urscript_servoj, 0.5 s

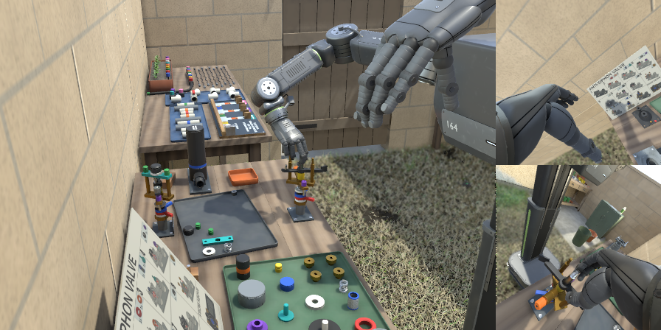R joints 108 78 -128 98 129 -77 -95, 366 -360 1028, -14 -4 -99, -26 97 0, 27, tips 12 19 104, 20 59 105, 6 59 105, -9 34 55, -18 33 49. L joints 152 52 -130 84 108 -73 24, 541 339 1390, 0 0 -100, -100 0 0, 81, tips 13 10 103, 18 -89 104, 3 -90 105, -11 -90 102, -24 -88 86. Torso joints 836. Base. Camera 814 705 1522, -25 -88 -40, -96 29 -3
servoj([1.8783, 1.3592, -2.2304, 1.7159, 2.2569, -1.3524, -1.6548]) # right
rq_move(168) # right
set_thumb([0.012, 0.019, 0.104]) # right
set_index([0.020, 0.059, 0.105]) # right
set_middle([0.006, 0.059, 0.105]) # right
set_ring([-0.009, 0.034, 0.055]) # right
set_little([-0.018, 0.033, 0.049]) # right
servoj([2.6587, 0.9159, -2.2717, 1.4733, 1.8805, -1.2703, 0.4156]) # left
rq_move(0) # left
set_thumb([0.013, 0.010, 0.103]) # left
set_index([0.018, -0.089, 0.104]) # left
set_middle([0.003, -0.090, 0.105]) # left
set_ring([-0.011, -0.090, 0.102]) # left
set_little([-0.024, -0.088, 0.086]) # left
set_torso([0.836])
set_base([0.000, 0.000, 0.0000])

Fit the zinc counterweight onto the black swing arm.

servoj([1.7967, 1.2750, -2.1646, 1.4009, 2.3799, -1.3274, -1.6785]) # right
rq_move(169) # right
set_thumb([0.012, 0.020, 0.104]) # right
set_little([-0.018, 0.033, 0.050]) # right
servoj([2.6635, 0.9183, -2.2718, 1.4791, 1.8791, -1.2723, 0.4189]) # left
